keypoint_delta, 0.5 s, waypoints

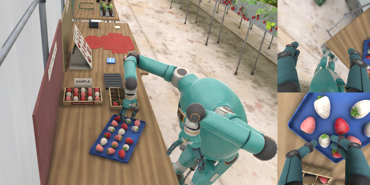R 23 988 1407, 1 100 0, -85 1 -53, 35, tips 0 -26 146, 12 26 147, -12 25 147. L 257 802 876, 0 100 0, -82 0 57, 126, tips 0 75 145, 12 -74 147, -12 -74 147. Camera 1027, 4 50 87, 100 -8 0

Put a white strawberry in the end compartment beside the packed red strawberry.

R500508500481500488519500512t500507499i500494499m500494499 L500500501500501500500500499
